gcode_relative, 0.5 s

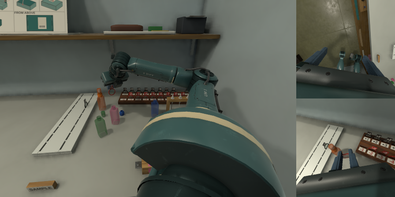R 474 -557 147, 62 -35 -70, -49 -87 0, 19. L 520 169 247, 0 0 -100, 0 -100 0, 110. Base. Head -67 29. Camera 65 -83 407, 34 -80 -49, -92 -39 0

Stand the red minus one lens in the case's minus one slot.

T1 G91 G1 X6.4 Y-60.0 Z-23.3 A-0.1 B-0.3 C-20.3 S16.3
